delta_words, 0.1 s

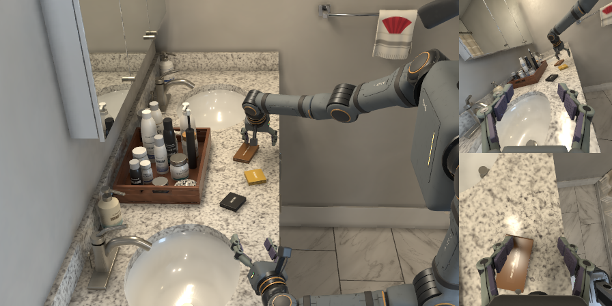R 67 1071 1703, 9 90 43, 98 0 -21, 84. L 18 967 1068, -28 -4 96, 87 41 27, 84. Camera 1106, -2 55 84, 100 4 0

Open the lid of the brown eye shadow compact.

R right 0 tipaway 0 L right 0 tipaway 0
